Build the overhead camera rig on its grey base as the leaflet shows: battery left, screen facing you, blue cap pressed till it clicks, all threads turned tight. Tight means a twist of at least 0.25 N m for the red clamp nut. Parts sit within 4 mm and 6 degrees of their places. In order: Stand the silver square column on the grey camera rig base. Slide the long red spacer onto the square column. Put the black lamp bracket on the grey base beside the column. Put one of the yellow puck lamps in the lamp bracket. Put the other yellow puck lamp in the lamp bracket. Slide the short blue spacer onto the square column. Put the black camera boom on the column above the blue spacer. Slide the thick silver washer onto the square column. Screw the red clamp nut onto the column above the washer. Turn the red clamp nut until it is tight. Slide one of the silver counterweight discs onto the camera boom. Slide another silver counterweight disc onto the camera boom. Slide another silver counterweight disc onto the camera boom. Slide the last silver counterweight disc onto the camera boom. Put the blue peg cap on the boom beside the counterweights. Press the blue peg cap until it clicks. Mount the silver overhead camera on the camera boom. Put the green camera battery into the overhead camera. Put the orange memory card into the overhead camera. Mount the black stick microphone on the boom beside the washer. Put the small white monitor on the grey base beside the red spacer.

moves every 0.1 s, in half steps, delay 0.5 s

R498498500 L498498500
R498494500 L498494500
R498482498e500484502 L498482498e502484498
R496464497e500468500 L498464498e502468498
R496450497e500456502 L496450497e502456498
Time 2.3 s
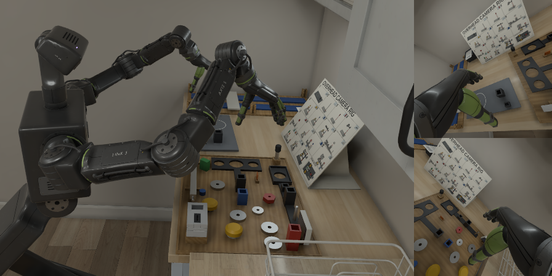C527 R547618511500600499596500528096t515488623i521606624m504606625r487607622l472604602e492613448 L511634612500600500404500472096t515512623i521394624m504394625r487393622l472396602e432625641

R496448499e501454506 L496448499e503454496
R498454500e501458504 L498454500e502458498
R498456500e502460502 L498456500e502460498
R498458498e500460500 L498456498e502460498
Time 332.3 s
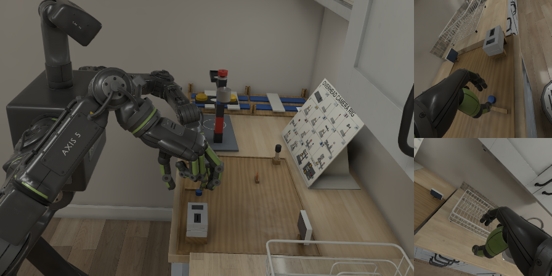C527 R504604407517599499598483494059t515510624i524584625m506584625r490541566l479539560e429608366 L509681524500600500442500582035t515478624i524429625m507428625r490460566l478461560e467633614

L499492502498466499500
L498492503500466500500
L499492502500466500500
L499492502500466500500
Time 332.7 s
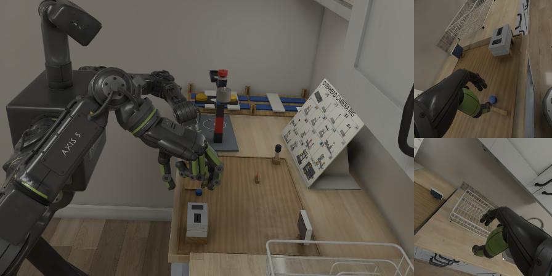C527 R504604407517599499598483494059t515510624i524584625m506584625r490541566l479539560e429608366 L509679524500600500431500572035t515478624i524429625m507428625r490460566l478461560e467633614

L499494502500466500500
L499498502500466500500
L499502502500466500500
L497504501502466501500e522508473
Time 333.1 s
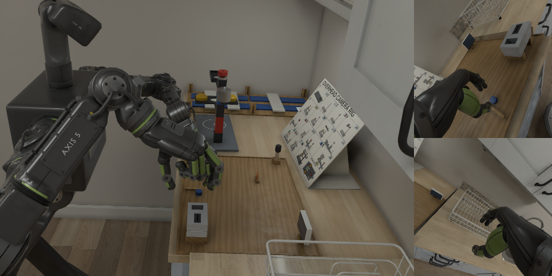C527 R504604407517599499598483494059t515510624i524584625m506584625r490541566l479539560e429608366 L509678524500600500415500552035t515478624i524429625m507428625r490460566l478461560e469635612

L497506501502466501500
L499512502501472498500
L497520501500480500500
L496516503500490500500
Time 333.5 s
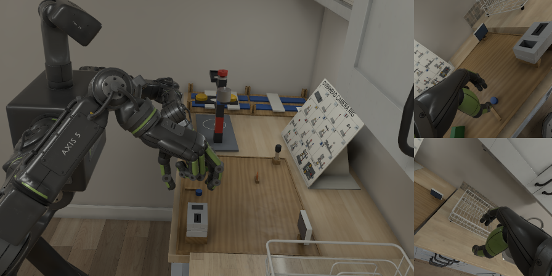C527 R504604406517599499598483494059t515510624i524584625m506584625r490541566l479539560e429608366 L509677524500600499404500528035t515478624i524429625m507428625r490460566l478461560e472637607

hold
L498500503
R496496503
hold
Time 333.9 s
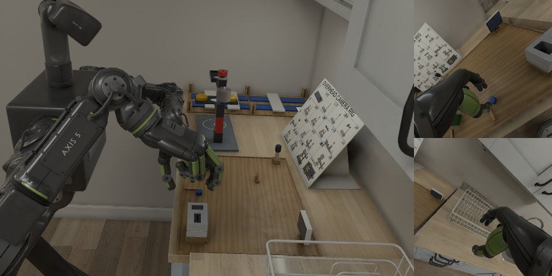C527 R504604406517599499598483494059t515510624i524584625m506584625r490541566l479539560e429608366 L509680524500600500400500506035t515478624i524429625m507428625r490460566l478461560e476640602

L499508502
L500522504500498500500
L499532506
L499534506500500500500
L498532503
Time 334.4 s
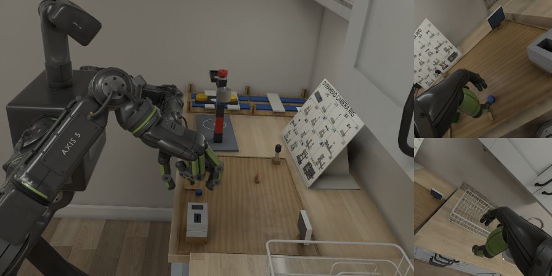C527 R503604407517599499598483494059t515510624i524584625m506584625r490541566l479539560e429608366 L509681524500600500400500503035t515478624i524429625m507428625r490460566l478461560e476642601

L499526502
L497514501
Lt500498500i500501500m500502500
Lt500489500i500511500m500511500
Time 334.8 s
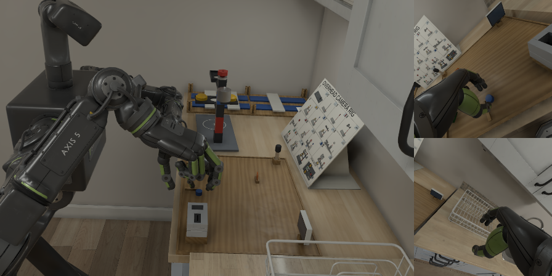C527 R503604406517599499598483494059t515510624i524584625m506584625r490541566l479539560e429608366 L509687524500600500400500502035t515478624i524429625m507428625r490460566l478461560e474645601

hold
Lt501488500i500511500m500511500
Lt501488500m500505500
L503508504t501493499i500503500m500504500
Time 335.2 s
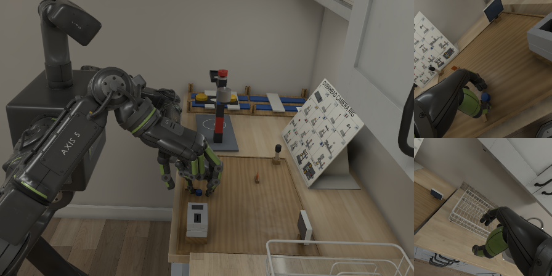C527 R503604407517599499598483494059t515510624i524584625m506584625r490541566l479539560e429608366 L510691524500600500400500502035t515478624i524429625m507428625r490460566l478461560e473646601

Lm499502499
Lt502487496i499504499m499505498r500500498l501500498
Lt503480494i498506498m499507497r500500497
Lt503480494i499506497m500506497r500500497l501500497
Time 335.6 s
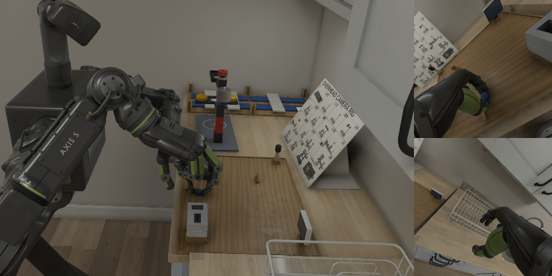C527 R503604406517599499598483494059t515510624i524584625m506584625r490541566l479539560e429608366 L509690524500600500400500503019t514474625i524440625m507439625r490460566l478461560e473646601

Lt502480494i499508497m500508497r500500497
Lr500500497l501500498
Lr500500497l500500498
Lr500500497l500500498
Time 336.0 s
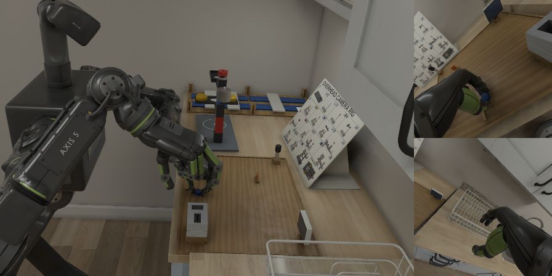C527 R503604406517599499598483494059t515510624i524584625m506584625r490541566l479539560e429608366 L509690524500600500400500503015t514473625i523443625m506442625r490460565l479461559e473646601

L500492504e504490500
L500474504r500499497l500499498
L501458503
L499452502
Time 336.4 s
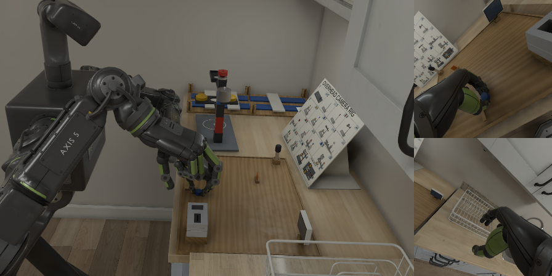C527 R503604406517599499598483494059t515510624i524584625m506584625r490541566l479539560e429608366 L509690524500600500400500503013t514471624i524443625m506442625r490460562l479461556e473646601

L497464501m499509495r499499499l500499498
L495484502
hold
Lm500509496r500498499
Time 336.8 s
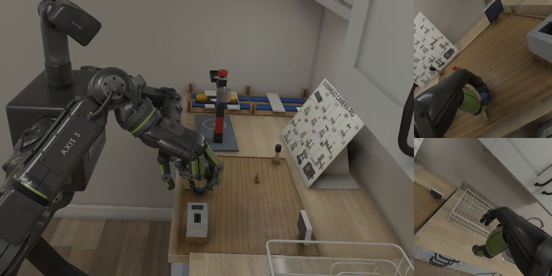C527 R503604407517599499598483494059t515510624i524584625m506584625r490541566l479539560e429608366 L509688525500600500400500502013t514471624i524443625m506441626r490460558l479460554e474644601

L501498503
L501482510
L502458517500502500500
L505436535500508500500
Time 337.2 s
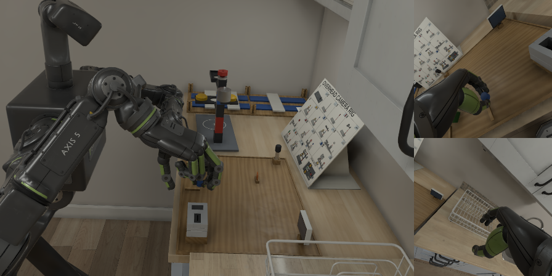C527 R503604406517599499598483494059t515510624i524584625m506584625r490541566l479539560e429608366 L509682524500600500400500502013t514471624i524443625m506442625r490459557l478459551e475642601

L511424554502514501500
L515420568502518501500e458438566
L517420572500522500500
L518422574500524500500t501482495
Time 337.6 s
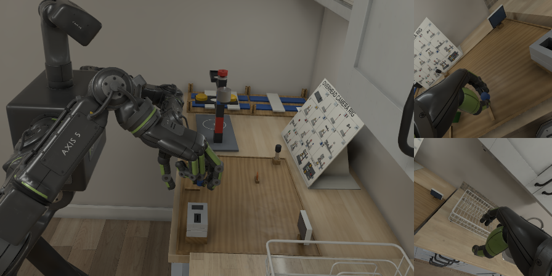C527 R503604406517599499598483494059t515510624i524584625m506584625r490541566l479539560e429608366 L510680525500600500400500502013t514471624i524443625m506442625r490457556l478459551e475641602

L518424574501524503500
L517424576501526503500
L517426576502528501500
L518428579503526499500
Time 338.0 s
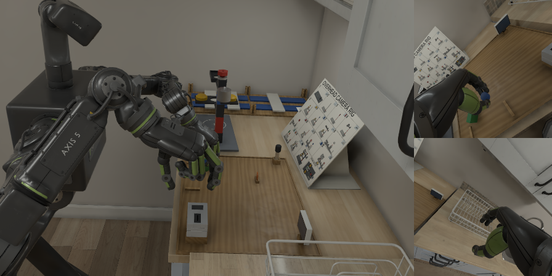C527 R503604407517599499598483494059t515510624i524584625m506584625r490541566l479539560e429608366 L512665535500600501401500512013t514471624i524443625m506442625r490457556l478459551e470631612

L518428579500526500500
L519430580500526500500
L518432581502526501500
L518432581503524499500
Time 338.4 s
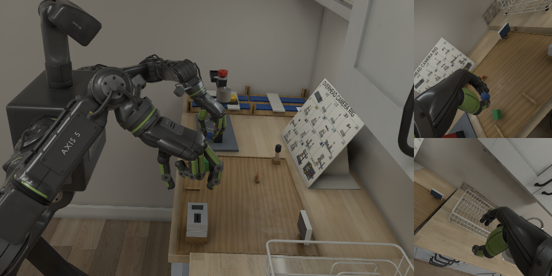C527 R503604407517599499598483494059t515510624i524584625m506584625r490541566l479539560e429608366 L516648551499600501405499530013t514471624i524443625m506441625r490457556l478459551e458621623

L518434581503522499500
L519442580502520501500
L519454577502516501500
L514480561503510499500
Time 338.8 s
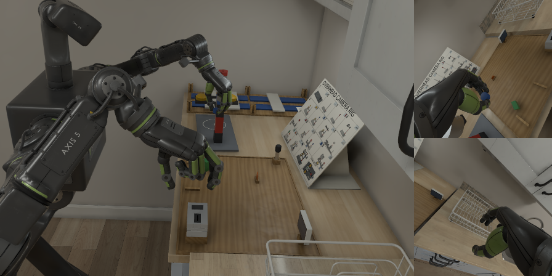C527 R503604407517599499598483494059t515510624i524584625m506584625r490541566l479539560e429608366 L521631571499600502413498550013t514471624i524443625m506441625r490457556l478459551e450616627

L506508538e491496504
L502516517
L499508506
hold
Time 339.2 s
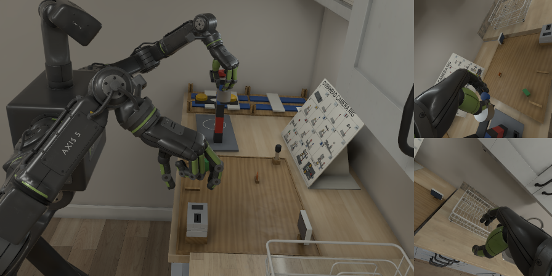C527 R503604407517599499598483494059t515510624i524584625m506584625r490541566l479539560e429608366 L525619586500600503422498562013t514471624i524443625m506441625r490457556l478459551e452613626

hold
hold
hold
L497498498
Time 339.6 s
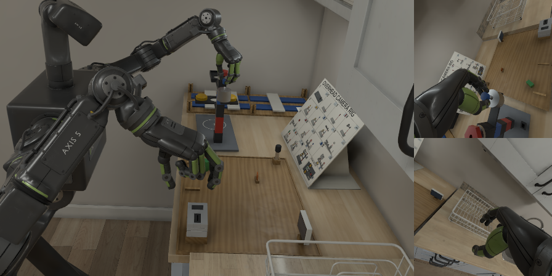C527 R503603407517599499598483494059t515510624i524584625m506584625r490541566l479539560e429608366 L527619596500600504424497565013t514471624i524443625m506441625r490457556l478459551e452612626

L495498497
hold
hold
L498498499
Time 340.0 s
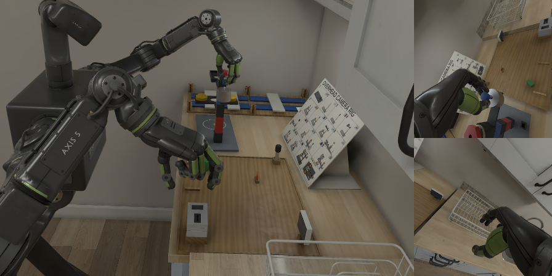C527 R503604407517599499598483494059t515510624i524584625m506584625r490541566l479539560e429608366 L528619596500600504424497565013t514471624i524443625m506441625r490457556l478459551e452612626

L498500499497500501500
L497504496496500500500
L497508498
L497510498
L497510498
